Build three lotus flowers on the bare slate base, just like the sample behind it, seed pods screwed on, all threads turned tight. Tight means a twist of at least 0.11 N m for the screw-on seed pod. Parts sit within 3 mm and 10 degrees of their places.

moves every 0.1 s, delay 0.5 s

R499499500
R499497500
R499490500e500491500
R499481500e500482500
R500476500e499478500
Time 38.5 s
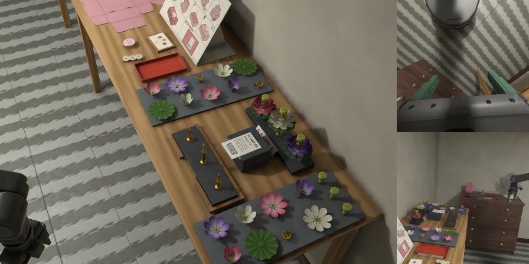C549 R402764369500600500528500596110e323661384

R499475500e499479500
R499477500e499479500
R499484500e502480500
R499493500e503487500
hold
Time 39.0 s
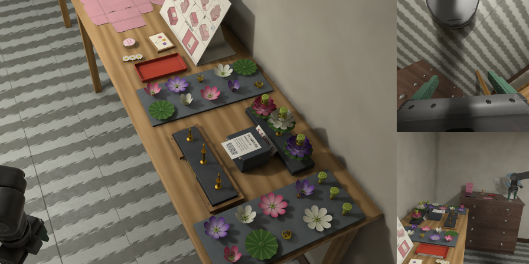C549 R402758369500600500528500596110e322657384

hold
hold
hold
hold
B503501502
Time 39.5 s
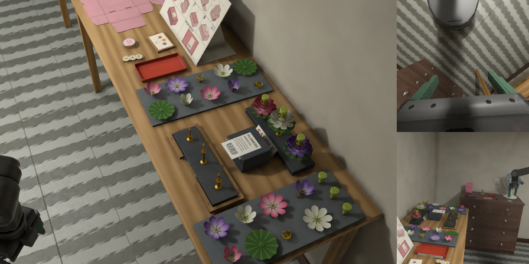C549 R402749369500600500528500596110e323646384

B509503506
B517506511
B524509515
B530512520
B536514524
B542516528
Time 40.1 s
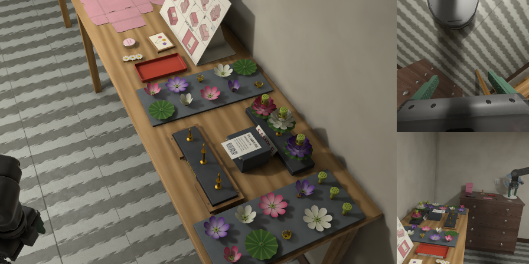C549 R403749369500600500527500596110e323646384

B547519531
B552521535
B556522537
B559524539
B561525541
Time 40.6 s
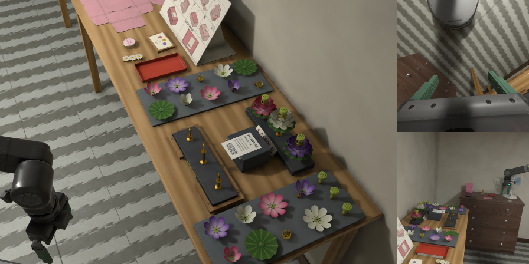C549 R421749380500600500520500598110e338646389

B563526543
B565527544
B566527544
B566527544
B564526543
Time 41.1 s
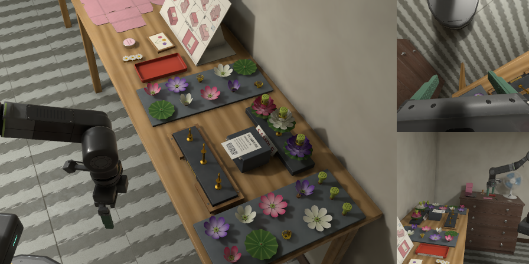C549 R453749405500600500506500600110e368646401

B562525542
B560524540
B557523538
B553521535
B548519532
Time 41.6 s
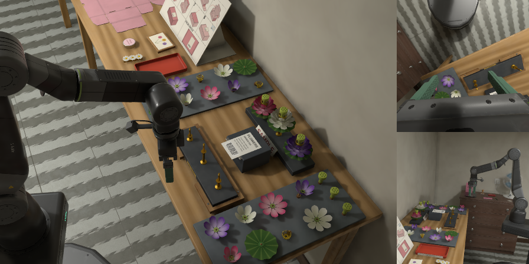C549 R486749441500600500489500599110e403646422

B543517529
B537515525
B531512521
B525510517
B519507513
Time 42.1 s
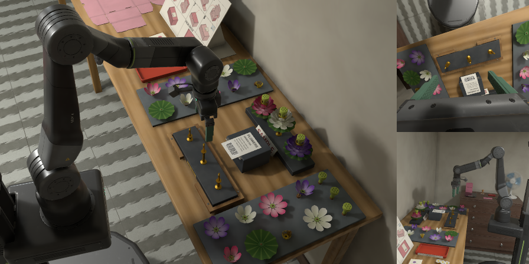C549 R510749475500600500475500597110e431646446

B512504508
hold
hold
hold
hold
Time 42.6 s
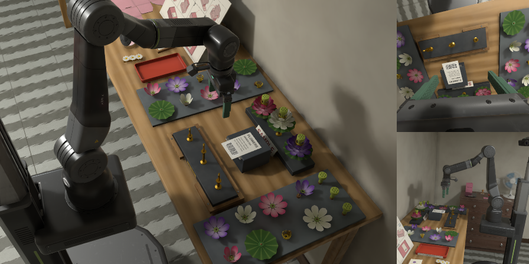C549 R520749497500600500467500594110e445646462

hold
R494501497
R487503494
R479508491
R473514488
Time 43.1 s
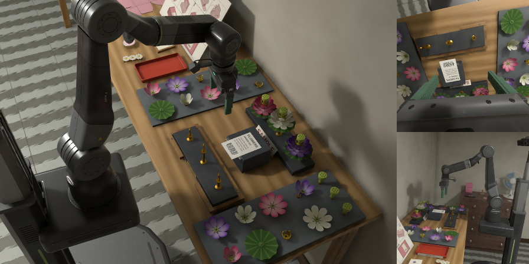C549 R521749499500600500466500594110e448646465

R472517487
R474517488
R481514492
R488510495
R495505497
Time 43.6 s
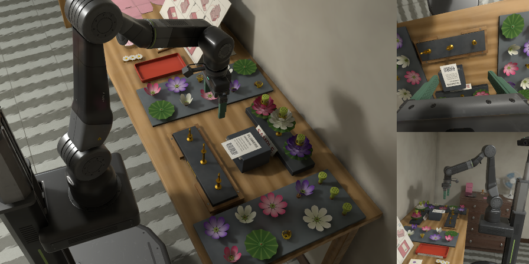C549 R515752496500600500466500594110e445645463

hold
R499500499
hold
hold
hold
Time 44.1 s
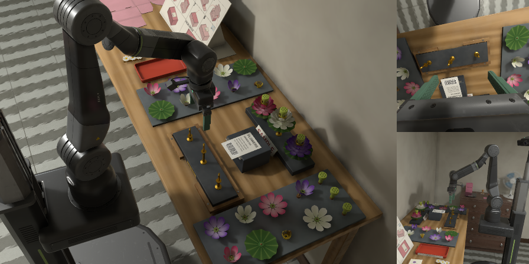C549 R505760491500600500466500594110e440644460

R503497507
R507495516500501500500
R512499529500502500500
R517504539500502500500
R519507544500502500500
R519509545501502500500
R519510545501502500500
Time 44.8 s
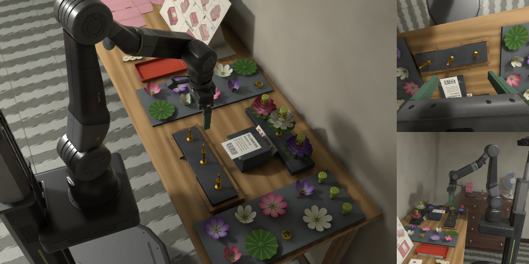C549 R506759493500600500466500594110e440644460

R519511545501503500500
R519512545
R519512545500502499500
R519512545500503499500
R519513544501503500500
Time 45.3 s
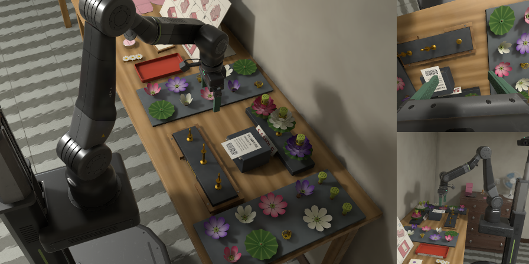C549 R515762516500600500470500595110e450649473

R519514544501502500500
R519514543501502500500
R518514544501502499500
R518514543501503499500
R519514543501503500500
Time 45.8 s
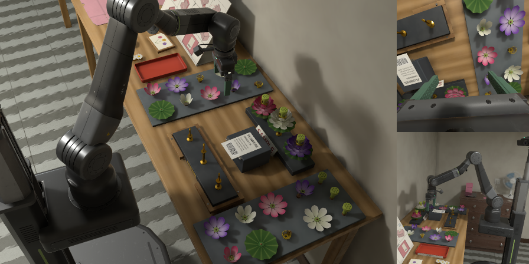C549 R526769541500600499475501597110e462660492

R519515543501502500500
R518516543500502500500
R518516543500502499500
R518517541501503499500
R517516538
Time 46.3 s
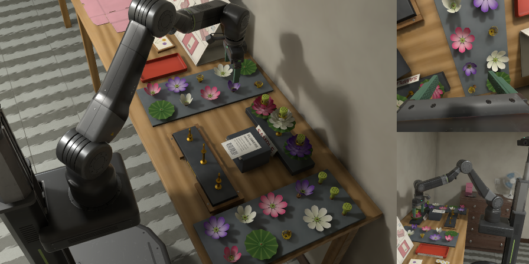C549 R536778566500600500480500598110e472677509

R514515532501502500500
R507510519
R502504505
R500498499501500499500
hold
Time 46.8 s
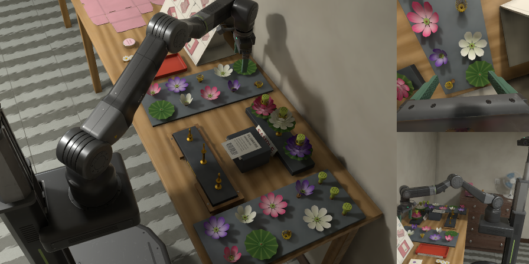C549 R546787590500600499484501599110e480705526

hold
hold
hold
R499497498
R499497497
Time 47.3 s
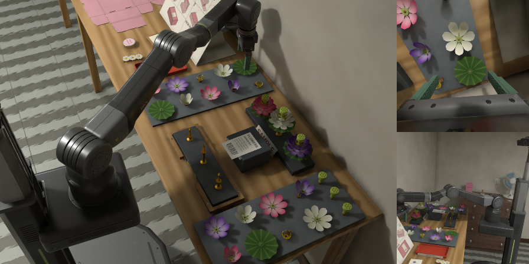C549 R549791597500600500486500599110e483725532

hold
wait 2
R498499497 B501500500
R496499495 B503502500
R495498493 B506504500
R493499492 B508505500
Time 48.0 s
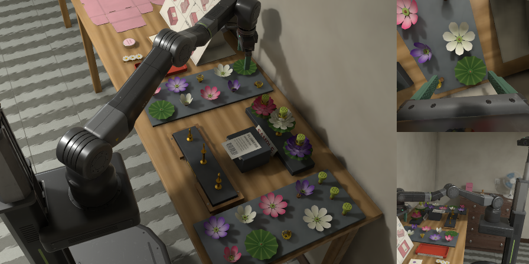C549 R549791597500600500486500599110e483724532

R492499490 B510506500
R491498489 B511507500
R492498491 B510506500
R494499493 B508505500
R496498494 B505503500
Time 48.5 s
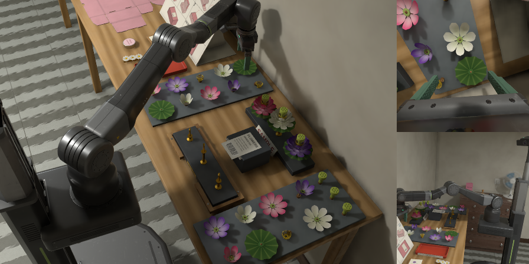C549 R549791597500600500486500599110e483719532

R497498496
hold
hold
hold
R500500499
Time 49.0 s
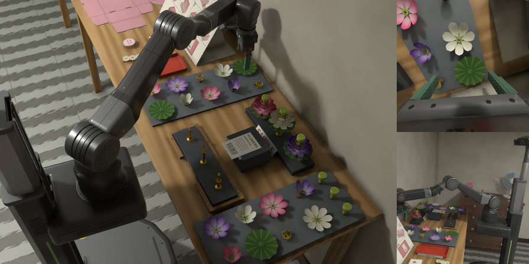C549 R549791597500600500486500599110e485708534

hold
hold
R503502506
R507505513500501500500
R508511514
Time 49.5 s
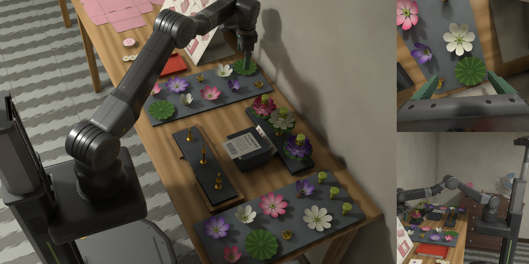C549 R549790597500600500486500599110e485707534

R506512510500501500500
R502507505
hold
R499499499
hold
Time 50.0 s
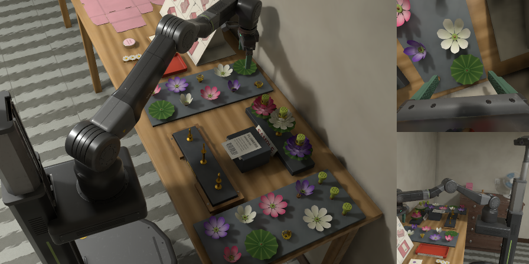C549 R551793601500600500486500599110e486714536

hold
hold
R500507498
R500516498
R500522498
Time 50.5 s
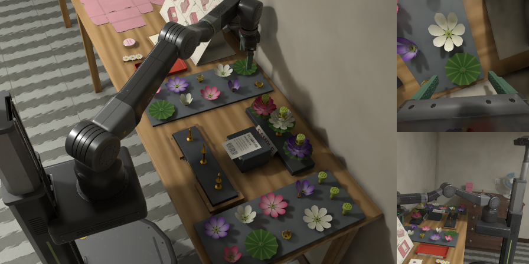C549 R552796603500600500487500599110e487722538

R499522499
R499518499
R499512499
R500505499
hold
hold
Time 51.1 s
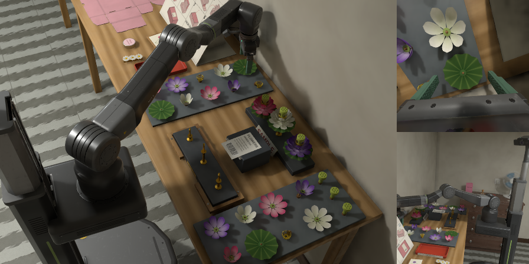C549 R552802603500600500487500599110e488725539

R499498498501500500481
hold
hold
hold
hold
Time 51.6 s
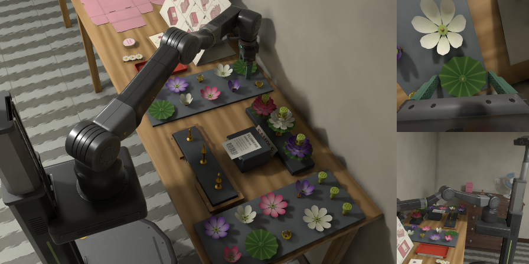C549 R552808603500600500487500599110e488728539

hold
hold
hold
R499491499
R499482499
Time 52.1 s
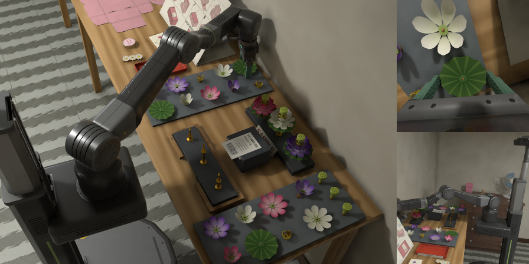C549 R552808603500600500487500599096e488727539

R498477497
R496478492
R489479481
R482482468
R476484459500499500500
R474487456499499500500
R474489455
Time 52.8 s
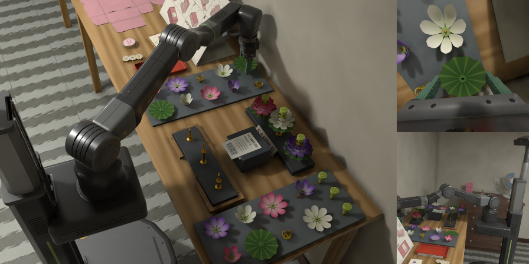C549 R552802603500600500487500599096e488723538

R474491454
R474492454500499500500
R473492454
R473492455
R473493455
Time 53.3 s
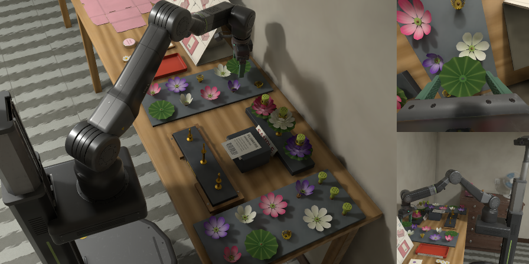C549 R542793586500600501486499599096e481694528

R474494455499499501500
R474495454
R474495454
R474495454
R474496455500499500500
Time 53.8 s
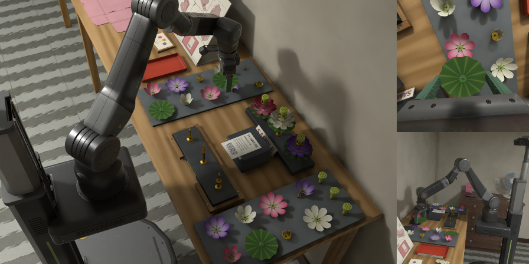C549 R528789561501600501485499599096e473673513

R473498455
R473499454
R474500455
R477501459499499500500
R480504465
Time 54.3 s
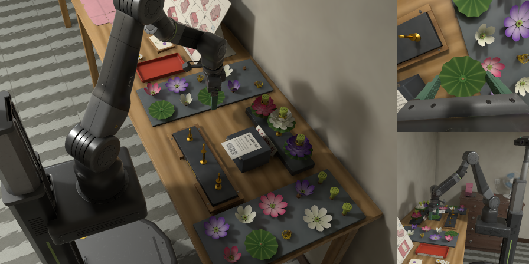C549 R516787539500600500484500599096e464659499

R486506476
R492507486
R496505494
hold
hold
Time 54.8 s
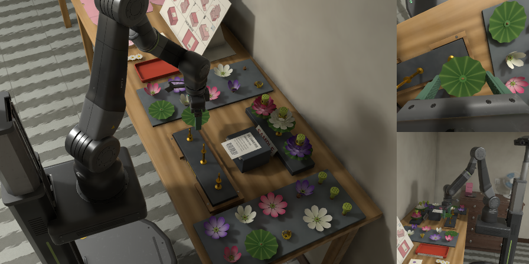C549 R501787512500600500483500598096e456651486

R500499499
hold
hold
R500500500
hold
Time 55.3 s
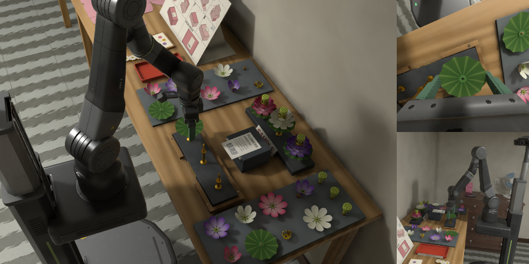C549 R496790505500600500483500598096e456650484

R500500500
R500500500
hold
hold
R500502499
R500505499
R499506500
R499505500
R500503499
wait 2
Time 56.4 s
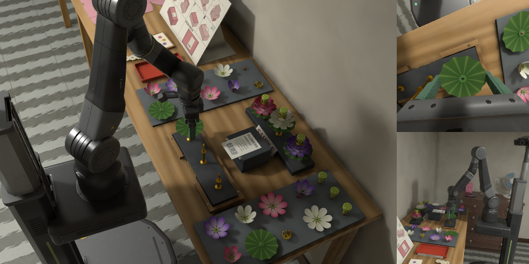C549 R497790505500600500483500598096e456651484

hold
R499505500
R499511500
R500515499
R499516499
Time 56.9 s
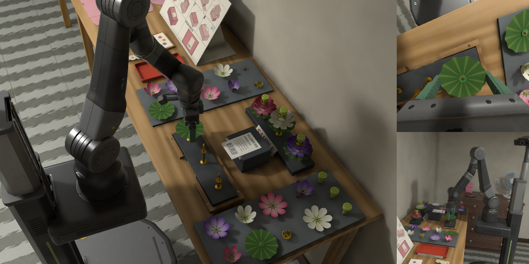C549 R497792505500600500483500598096e458652486

R499514500501500500500
R500509500501500500513
R499504499
hold
hold
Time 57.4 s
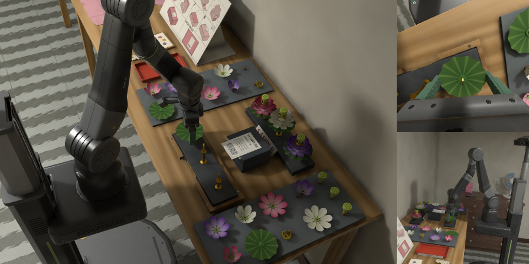C549 R497797505500600499482501598096e461654490

hold
hold
R500490499
R500479499
R501466498
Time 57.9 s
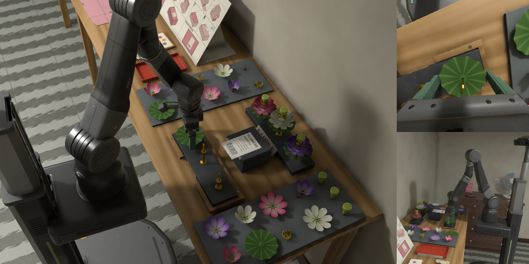C549 R497801505500600500483500598104e464657493

R503458496500500500494
R512458486500501500500
R522464476500502500500
R530475468
R534484464499502500500
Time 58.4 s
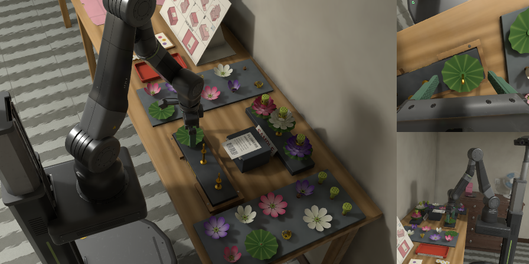C549 R497795505500600500482500598109e461654490

R536490463499502500500
R536495462499502500500
R536499461
R537502461500502499500
R537504462
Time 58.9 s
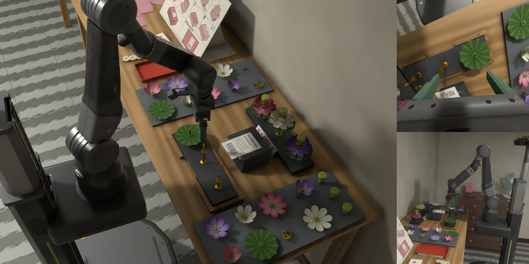C549 R507776494500600501484499599103e452646472

R536506462499502500500
R536509462
R535511462499502499500
R535513463
R534515463500502500500
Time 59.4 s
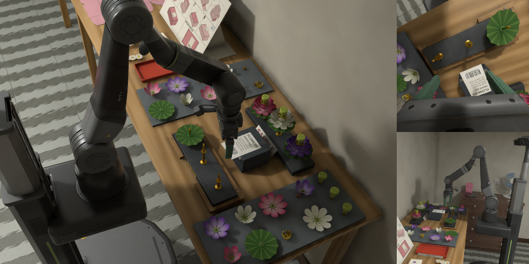C549 R527775473500600501488499599103e462648467

R533519464500502500500
R532522466499502499500
R527524472
R520525479500501499500
R511522487
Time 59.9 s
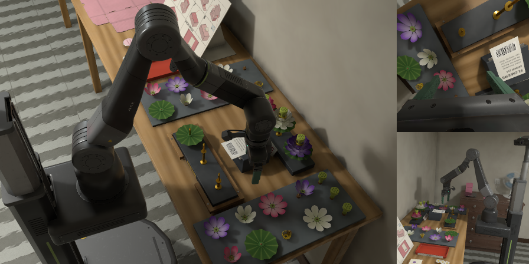C549 R547780453500600501491499600103e480655461

R504516495
R500507499
hold
R499499500
hold
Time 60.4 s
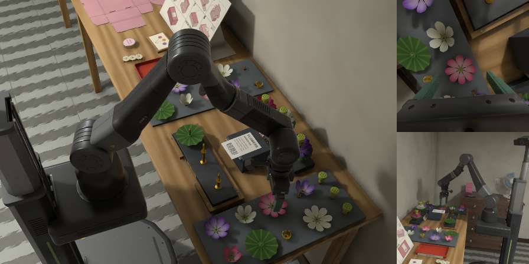C549 R562793438500600501494499600103e498667453

hold
hold
R498499502
hold
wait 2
R499506500
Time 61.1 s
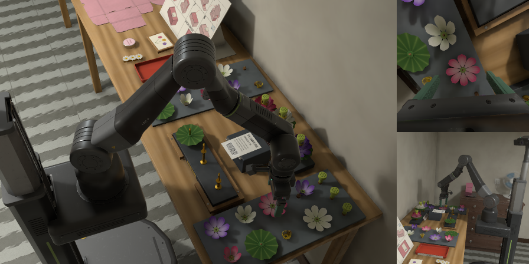C549 R563796437500600501494499600103e501670453

R500514500
R500518500
R500518500
R499515500
R499510500
R499504500
